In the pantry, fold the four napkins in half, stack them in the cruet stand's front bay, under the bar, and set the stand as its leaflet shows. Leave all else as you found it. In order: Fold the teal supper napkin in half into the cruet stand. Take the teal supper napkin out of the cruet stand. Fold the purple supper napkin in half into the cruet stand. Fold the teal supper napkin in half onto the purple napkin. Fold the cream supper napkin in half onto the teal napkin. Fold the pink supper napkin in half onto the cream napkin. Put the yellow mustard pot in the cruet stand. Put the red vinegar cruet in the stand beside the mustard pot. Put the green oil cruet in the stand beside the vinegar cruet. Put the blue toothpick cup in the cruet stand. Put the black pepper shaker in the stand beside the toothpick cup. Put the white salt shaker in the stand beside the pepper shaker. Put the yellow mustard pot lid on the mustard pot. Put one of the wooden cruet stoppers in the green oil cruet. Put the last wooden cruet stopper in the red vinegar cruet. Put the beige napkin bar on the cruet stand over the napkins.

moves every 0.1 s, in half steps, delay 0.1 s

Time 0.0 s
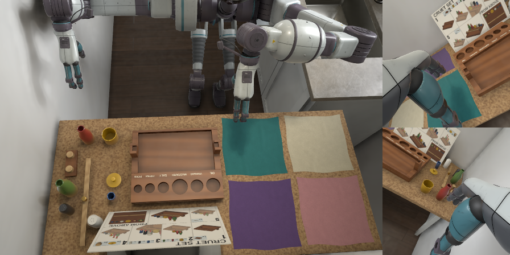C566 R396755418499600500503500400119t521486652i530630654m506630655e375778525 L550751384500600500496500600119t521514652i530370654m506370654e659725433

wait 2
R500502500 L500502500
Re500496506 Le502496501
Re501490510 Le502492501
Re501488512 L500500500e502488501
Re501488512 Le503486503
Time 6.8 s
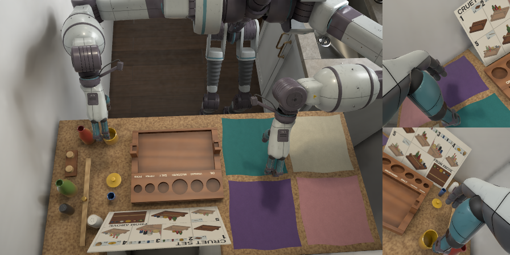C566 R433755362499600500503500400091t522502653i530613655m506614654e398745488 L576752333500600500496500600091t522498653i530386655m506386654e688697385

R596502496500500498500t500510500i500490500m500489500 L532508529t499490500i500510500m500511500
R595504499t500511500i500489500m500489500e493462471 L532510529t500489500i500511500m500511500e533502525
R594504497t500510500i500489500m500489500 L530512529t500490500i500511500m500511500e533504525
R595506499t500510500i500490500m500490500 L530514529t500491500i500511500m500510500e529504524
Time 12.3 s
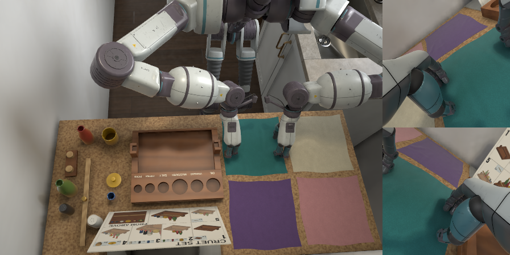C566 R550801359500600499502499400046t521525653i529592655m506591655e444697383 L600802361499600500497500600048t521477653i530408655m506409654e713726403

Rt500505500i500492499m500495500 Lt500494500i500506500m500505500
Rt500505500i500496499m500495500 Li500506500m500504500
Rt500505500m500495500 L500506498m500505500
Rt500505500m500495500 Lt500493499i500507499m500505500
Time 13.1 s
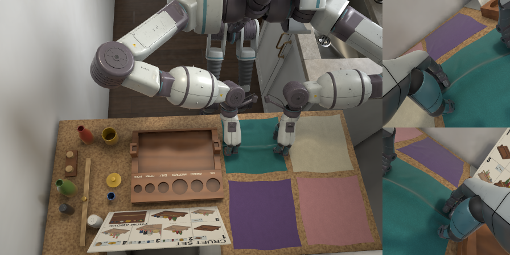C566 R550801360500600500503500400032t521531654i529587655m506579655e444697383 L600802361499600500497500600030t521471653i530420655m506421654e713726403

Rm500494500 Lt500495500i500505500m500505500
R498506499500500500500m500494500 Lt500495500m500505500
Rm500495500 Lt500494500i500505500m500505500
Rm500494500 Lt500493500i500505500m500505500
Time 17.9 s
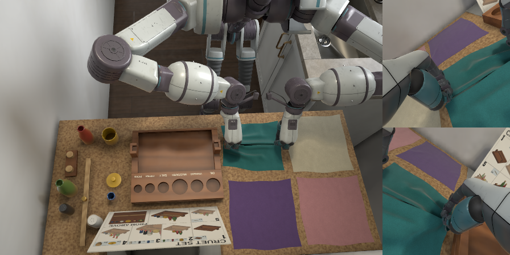C566 R550793360500600500502500400000t523560649i530571654m506551649e442691386 L600793361500600500497500600000t521453651i530442653m507446651e713721404

Li499516491m500501498
L500502500502500500500
R501500498 Lt504474488i499516491m499502498
Lt503481492i500513494m499500500
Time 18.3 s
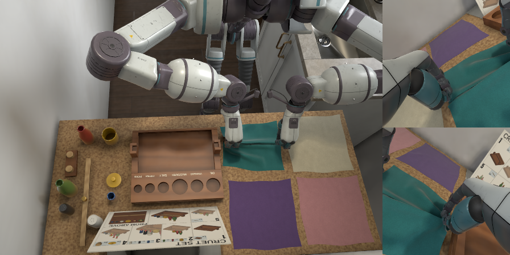C566 R550791360500600500502500400000t523560649i530571654m506551649e442690387 L600792361500600500497500600000t521451651i528439653m507444651e713720404

Lt502489495i502508496m499498501
Lt501496498i502504498m499495502
Lt500504500i499498500m499494503
Lt499507501i500496501m499494503
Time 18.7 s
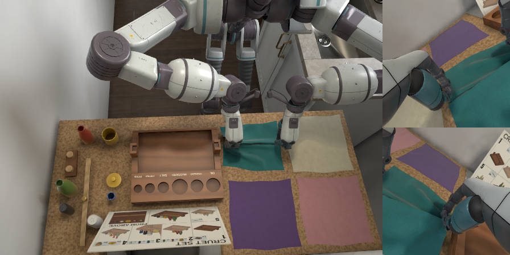C566 R550791360500600500502500400000t523560649i530571654m506551649e442690386 L600792361500600500497500600000t521452651i531438653m505439653e713720404

Lt500508501i501494502m500493502
L500502500t500519503i501479504m500482503
L500504500t500533502i500468503m500462502
L500506500t500534501i499461500m501460500
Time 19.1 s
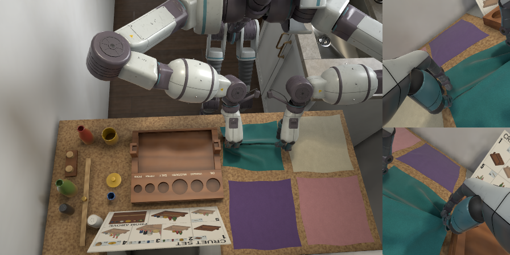C566 R550791360500600500502500400000t523560649i530571654m506551649e442690386 L600792361500600500497500600034t521472654i532418657m505418657e713720404

L498510500m501473498
L498514499i499484497m501487498
L498514499
L498514499t501501500
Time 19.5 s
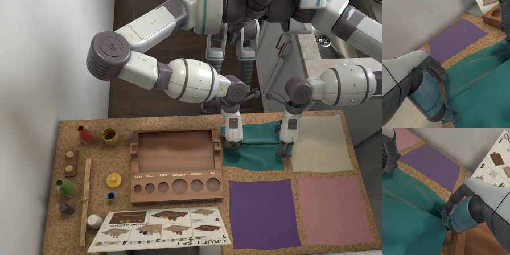C566 R550791360500600500502500400000t523560649i530571654m506551649e442690386 L600795361500600500497500600085t520495653i530390655m506390655e713722403

L498514500
L498514500t501499500i499501500
L498514499
L498512499t500499500i500501500
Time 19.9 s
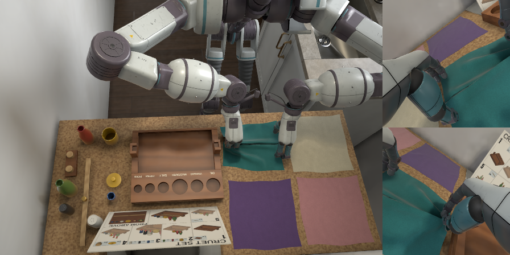C566 R550791360500600500502500400000t523560649i530571654m506551649e442690386 L599797361500600500497500600085t521495653i530389654m506389655e712724403

L498508500
L498504500
L500504500
hold
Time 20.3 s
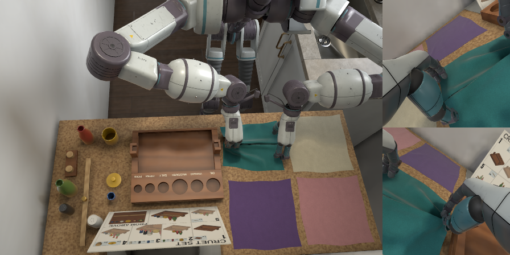C566 R550791360500600500502500400000t523560649i530571654m506551649e442690386 L599799361500600500497500600084t521494653i530390654m506389655e712725403

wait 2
L500502500
L500508500
L500512500
L500512500
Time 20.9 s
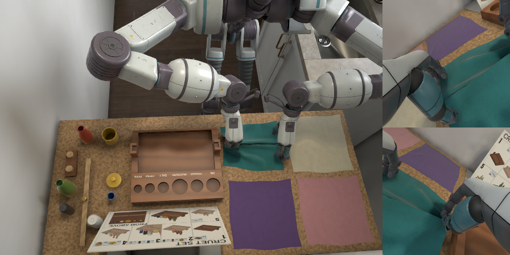C566 R550791360500600500502500400000t523560649i530571654m506551649e442690386 L599800361500600500497500600084t521494653i530390654m506389655e712726403

L500510500
L500508500
L500506500
L500508500
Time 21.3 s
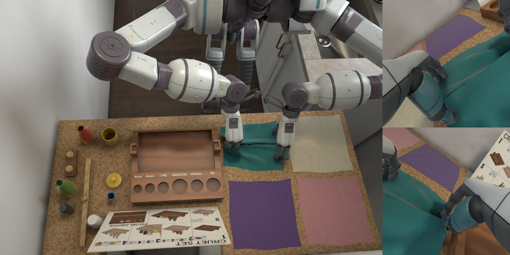C566 R550791360500600500502500400000t523560649i530571654m506551649e442690386 L599802361500600500497500600084t521494653i530390654m506390654e712727403

hold
hold
hold
Lm500500501
hold
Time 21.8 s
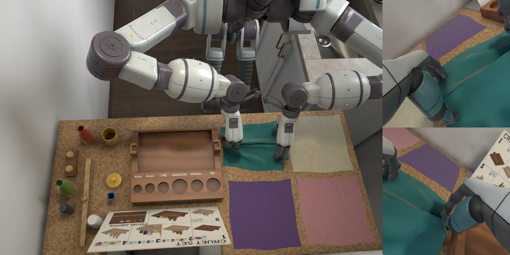C566 R550791360500600500502500400000t523560649i530571654m506551649e442690386 L599802361500600499497501600084t521494653i530390654m506390654e712727402

hold
L500508500t500496500i500504500m500503500
Lt500494500i500506500m500505500
L500506500
Lt500494500i500506500m500500501
Lt500494500i500505500
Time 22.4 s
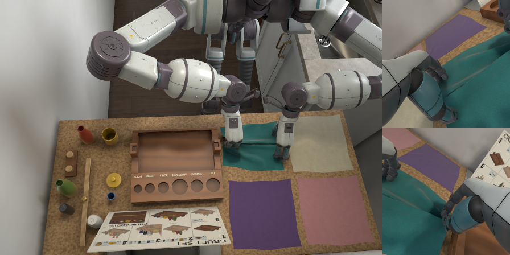C566 R550791360500600500502500400000t523560649i530571654m506551649e442690386 L599802361500600499497501600078t521492653i530396654m505390654e712727402

Li500505500
Lt500495500i500505500
L500508500t500495500i500505500
Lt500495500i500505500
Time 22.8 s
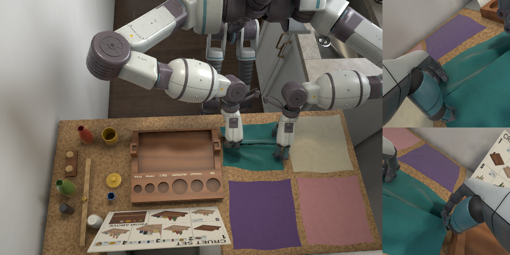C566 R550791360500600500502500400000t523560649i530571654m506551649e442690386 L599802361500600499497501600072t521488653i530403654m505389654e712727402

Li500505500
Lt500495500i500505500
L500506500t500495500i500505500
Lt500495500i500505500
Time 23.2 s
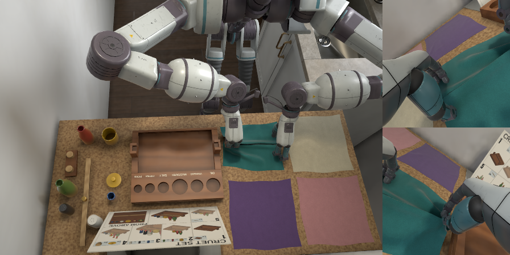C566 R550791360500600500502500400000t523560649i530571654m506551649e442690386 L599802361500600499497501600067t521486653i530407655m505389655e712727402

Lt500495500i500505500
Li500505500
Lt500496500i500506500
Lt500496500i500506500
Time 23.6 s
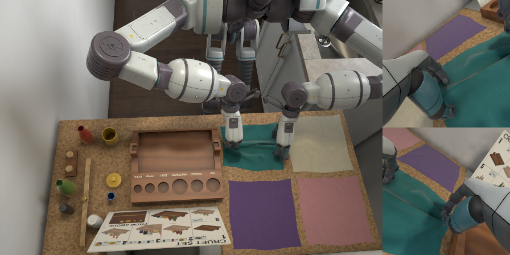C566 R550791360500600500502500400000t523560649i530571654m506551649e442690386 L599802361500600499497501600062t521482653i530409655m505390655e712727402

Lt500496500i500503499
Rm500503500 L500508502t500496500i500502499
Lt500497500
Lt500497500
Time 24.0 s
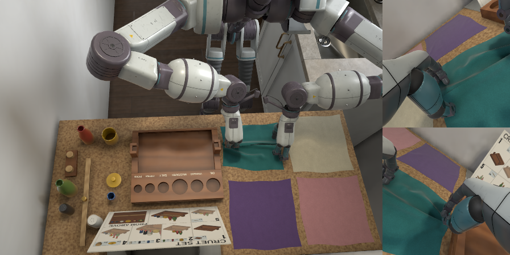C566 R550791360500600500502500400000t523560649i530571654m506553649e442690386 L599802361500600499497501600058t521478653i530411654m505389655e712727402

Rt502514493i499484494m500502501 Lt500497500
Rt501507496i499489496m500504502 Lt500497500
Rt500500499i500494498m499506503 Lt500496500
Rt499493502i500499500m499508504 L502506500
Rt498488503i500502501m499509505
Lt500496500
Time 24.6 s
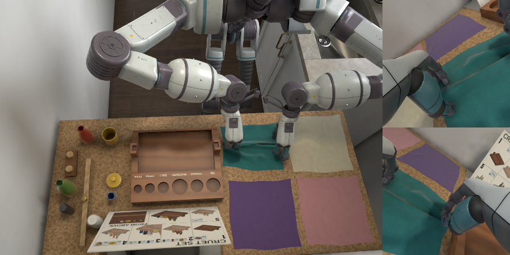C566 R550791360500600500502500400000t523555650i530572654m506559652e442690386 L599802361500600500497500600057t521477653i530411654m506389655e712727403

hold
Rt499495502i500499501m500502501
Rt499498501i500496500m500502500 L500508498t500496500
Ri500494500
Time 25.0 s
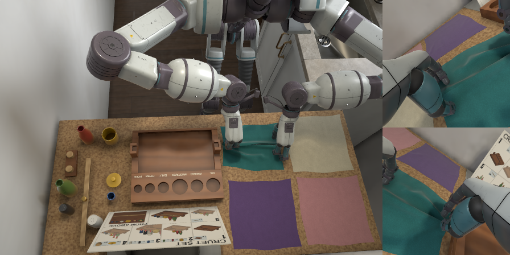C566 R550791360500600500502500400002t521546652i530572655m505564655e442690386 L599802361500600500497500600056t521477654i530411654m505389655e712727403

Rt500502501i500493500
L501506498t500495500m501500500
Rt500503500i500497499
Rt500504500i500498499
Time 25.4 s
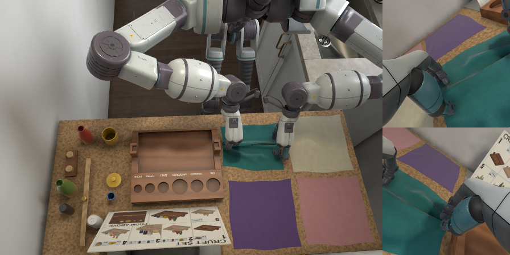C566 R550791360500600500502500400000t521548653i530565655m505565654e442690386 L599802361500600500497500600056t521476654i530411654m506389655e712727403

Rt502513496i499490496m501495498 Lt500494499
Rt503524490i499483492m501491496
Rt504529486i499479490m501490495
Rt503520491i499485493m500495497
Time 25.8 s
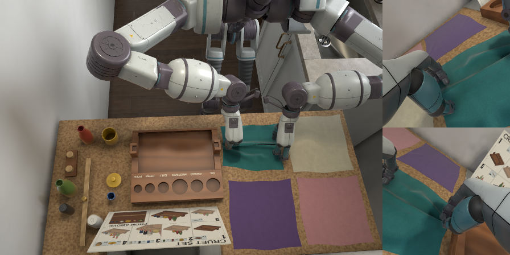C566 R550791360500600500502500400000t520553652i530563654m506561653e442690386 L599802361500600500497500600053t521474653i530411654m506389654e712727403

Rt502512495i500491496m500498499 L500508500
Rt502504497i502495498m500501500
Rt501497500i500501500m500503501 L500506498t500497499i500502500m500502500
Rt500497500 Lt501484497i500510498m500507500
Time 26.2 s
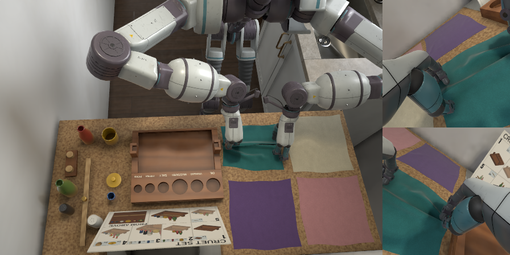C566 R550791360500600500502500400000t520551651i531564654m506562653e442690386 L599802361500600500497500600053t521473653i530412654m506389654e712727402

Lt503472492i500518495m500511499
L500506500t503469490i500520494m500513499
Rt502510497i500493498m500497499 Lt502478493i500515496m500514499
Rt503523491i499485494m501492497 L501506504i500510498m500512499
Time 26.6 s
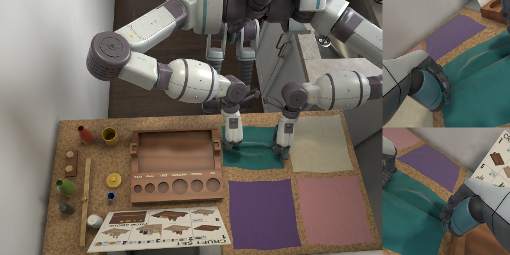C566 R550791360500600500502500400000t520550651i531564654m506563654e442690386 L599802360500600499497501600013t523447646i530428650m506399653e712727402

Rt504527487i498481491m501491495 Lt501489496i499511497m500510499
Rt503519492i498487494m500494497 L500506502t502487495i499514496m500509499
Rt502510495i499493496m500497498 Lt502485494i499515495m500508499
Rt502503498i501497499m499500500 L500506502t502484494i500516495m501507499
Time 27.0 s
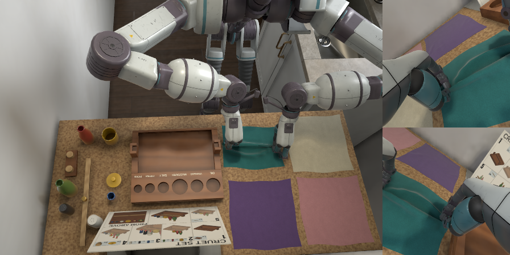C566 R550791360500600500502500400000t519553650i531562654m505561653e442690386 L599802361500600500497500600007t523446648i529429652m506409652e712728403

Rt500495501i500502501m500502501 Lt502483493i500517494m501505499
Rt500495501i500503501m500503501 L500508500t503482493i500518494m500504500
Ri500502501m500502501 Lt503482493i499519493m500503500
Rt501501499i500499499m500499500 Li499519493m500503500
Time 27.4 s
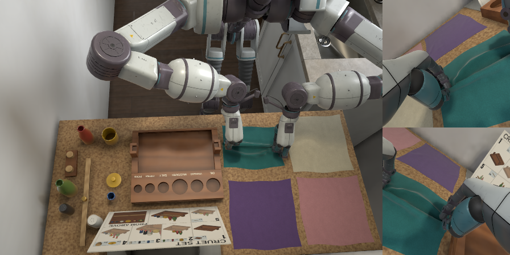C566 R550791360500600500503500400000t519549651i531565655m505564654e442690386 L599802361500600499497501600003t522445648i531429653m506415652e712728403

Rt502516494i499489495m501494497 Lt503480492i498520492m500503500
Rt504528488i498481491m501490495 Li499521492m500503500
Lt504479491i499522492
Rt500486504i498507503m500503502 Li500523491m500502499
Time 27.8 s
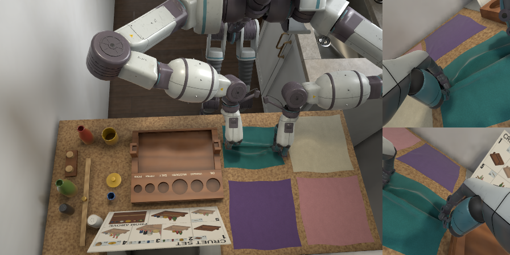C566 R550791360500600500503500400000t521560647i535556651m505561653e442690386 L599802361500600499497501600000t521444649i531430654m506418652e712728403

Rt499484505i496511504 Lt504478490i498523491m500502500
Rt499487505i496509504 Lm500502500
Lt504477490m500502500
Rt500499501 Li501524490m500502500
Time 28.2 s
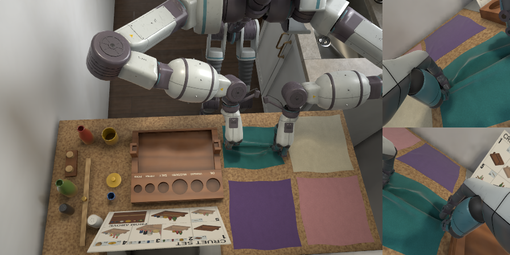C566 R549791360500600500502500400000t519546652i532567656m506564655e442690387 L598802361499600499498501600000t518444649i527430654m506420651e712728402

Rt501501500i499499499 Lt507476490
Rt501502500i499499499 Lt508476489m500502499
Ri499499499 Lt509475489i504526489
Rt501502501 L506512499
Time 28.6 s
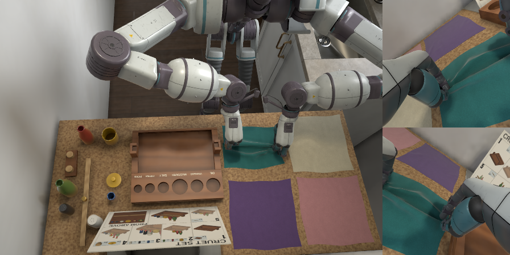C566 R550791360500600500503500400000t520547652i531566655m506564655e442690386 L599802361499600499497501600000t518444650i527430655m506422651e712727403

Rt501502501i500499500 Lm500501500
Rt501503501 Lm500502501
Rt501504499i499495499m500498499 Li495521491m500503500
Rt502517494i499488495m501494497 Li495518492
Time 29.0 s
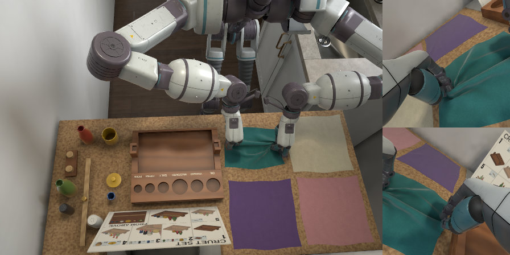C566 R550791360500600500502500400000t521550653i530565655m506564655e442690386 L599802360500600500497500600000t517432645i531443651m506419652e712728403

Rt503518493i499487495 Lt508487494
Rt503522491i499485493m501494497
Rt502516493i499489495m500496498 Lm500506498
Rt501509496i499494497m500499499
Rt501501499i500499499m500501500
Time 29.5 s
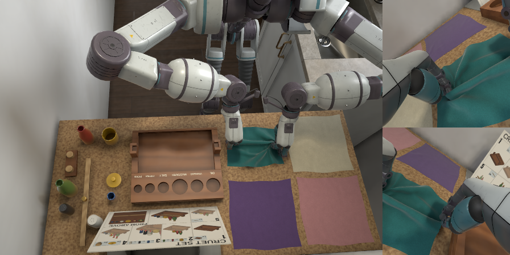C566 R550791360500600500502500400000t520552652i531563654m506561653e442690386 L599802361500600499497501600000t517432645i531445650m506419652e712728402

Rt500499500i500501500m500502501 Li498511494
Rt500499500
Ri500499500
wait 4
R502500500m500501500
R504500499500498500500t500490501i501510501m500510501
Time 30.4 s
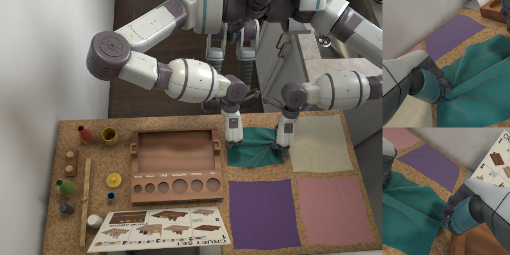C566 R550791360500600500502500400000t520550652i531565655m506563654e442690386 L599802361500600500497500600000t515432645i529445650m505419652e712728402

R508500500500496500500t500475502i501520502m500520501
R512502499500494500500t501469501i499530501m500531500
R515502500500492500500i498520499
R516504500500490500500i499515498m500515499
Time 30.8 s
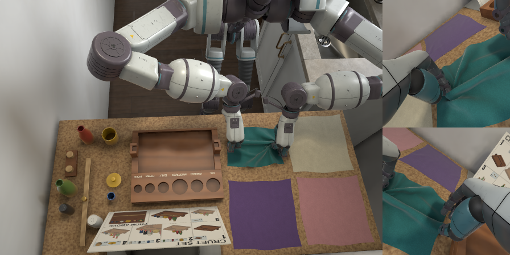C566 R552791360500600500506500400044t521524654i531589656m506589655e444690385 L599802361500600499497501600000t515432645i529445650m505419652e712728402

R515510500500490500500i499506499m500506500
R512516499500492500500t500499500i500504500
R508522498500494498500
R504524499500494498500
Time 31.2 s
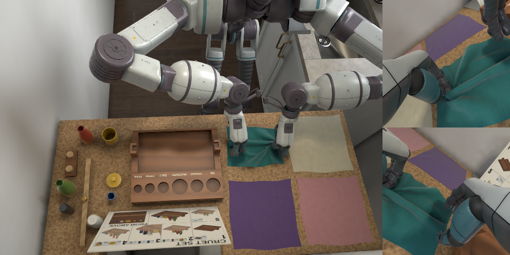C566 R554794360499600500512500401060t521517653i530598655m506598655e445691384 L599802361500600500497500600000t515432645i529445650m505419652e712728402

R502522501
R502518500
R502512500
R500508500
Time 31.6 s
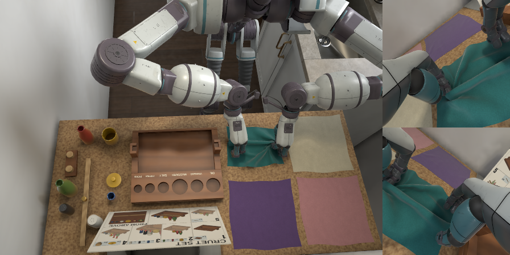C566 R555798360500600500514500401060t521517653i530598655m506598655e446694383 L599802361500600500497500600000t515432645i529445650m505419652e712728402

R500504500
hold
hold
R500504500
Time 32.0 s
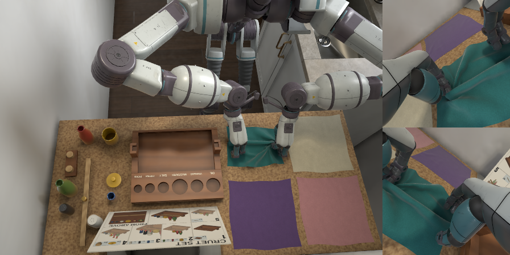C566 R555799360500600500514500401060t521517653i530598655m506598655e446694383 L599802361500600500497500600000t515432645i529445650m505419652e712728402

R500508500
R500510498
R500508498
R500506500
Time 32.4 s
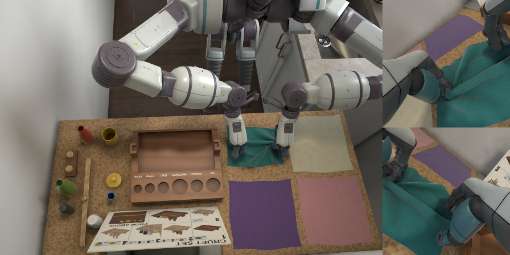C566 R555800360500600500514500401060t521517653i530598655m506598655e446695382 L599802361500600500497500600000t515432645i529445650m505419652e712728402

R500504500
R502504500
R501504498
R500504498
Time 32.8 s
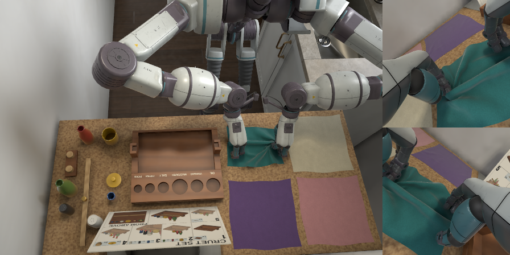C566 R555801360500600500514500401060t521517653i530598655m506598655e446696382 L599802361500600500497500600000t515432645i529445650m505419652e712728402

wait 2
R500502500
hold
Rt500505500i500496500m500497500
R500504500t500506500i500495500m500495500
Rt500506500i500494500
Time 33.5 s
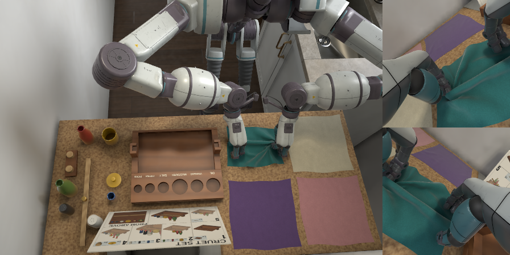C566 R555801360500600500514499401057t521520653i530596655m506597654e446696382 L599802361500600499497500600000t515432645i529445650m505419652e712728402

Rt500505500i500494500m500495500
Rt500504500i500494500m500495500
Rt500504500i500493500m500495500
Rt500504500m500495500
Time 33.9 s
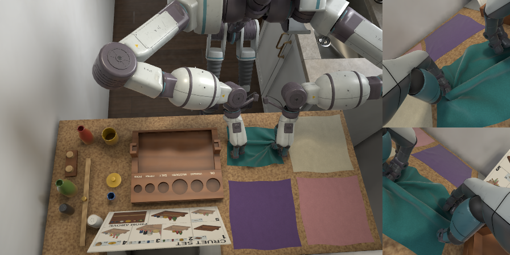C566 R555801360500600499514499401047t521525653i530592655m506592655e446696382 L599802361500600499497501600000t515432645i529445650m505419652e712728402

Rt500504500i500497499m500495500
Rt500505500m500495500
Rt500505500m500495500
Rt500505500m500495500
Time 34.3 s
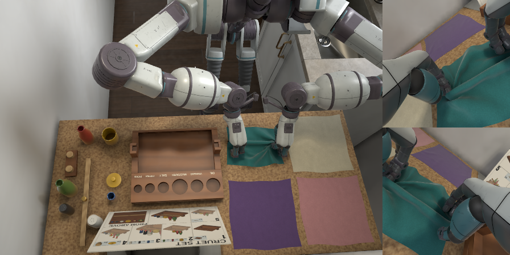C566 R555801360500600500514500401038t521529654i530589654m506586655e446696382 L599802361500600499497501600000t515432645i529445650m505419652e712728402

Rt500506500m500495500
Rt500506499m500495500
Rt500507499m500495500
Rt500502499m500495500
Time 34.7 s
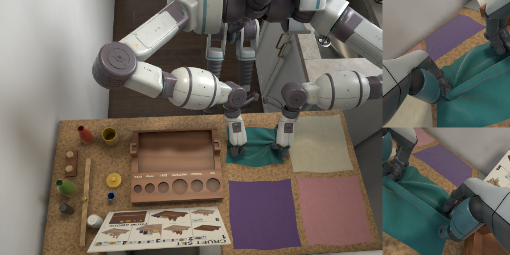C566 R555801360500600500514500401032t521532654i530589654m506580655e446696382 L599802361500600499497501600000t515432645i529445650m505419652e712728402

Rm500495500
Rm500494500
Rt500501500m500499499
Rt501505499i500497500m500499499
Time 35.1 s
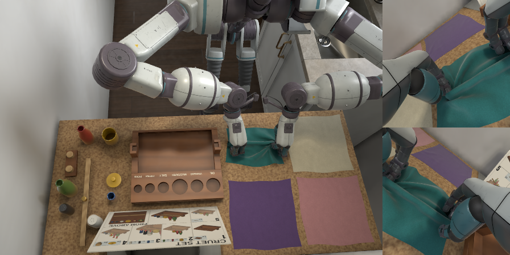C566 R555801360500600499514499401029t521533653i530589654m506576655e446696382 L599802361500600500497500600000t515432645i529445650m505419652e712728402

Rt501509498i500495499m500499498
R500504500m500498499
hold
R500504500
